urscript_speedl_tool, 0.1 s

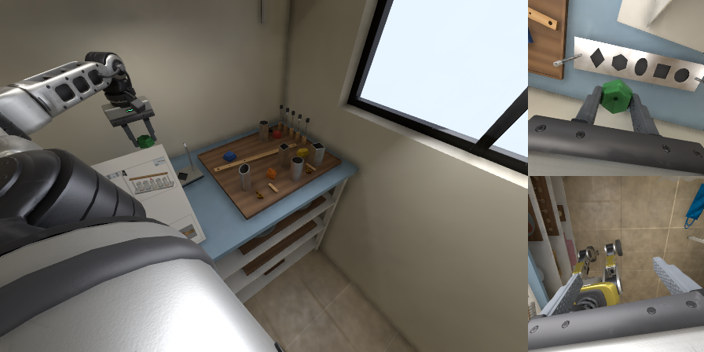R 293 134 -69, 0 100 0, 73 0 -68, 110. L -383 333 519, 0 100 0, -78 1 -63, 43. Base. Head 43 44. Camera 539, 0 69 72, 100 0 0

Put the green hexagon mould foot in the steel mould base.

speedl(in_tool([0.000, 0.000, 0.000, 0.00, 0.00, 0.00]), a=5) # right
rq_move(0) # right
speedl(in_tool([0.018, 0.002, 0.046, 0.00, 0.00, 0.00]), a=5) # left
rq_move(180) # left
set_base([-0.003, 0.000, 0.00])
set_head([0.00, 0.00])
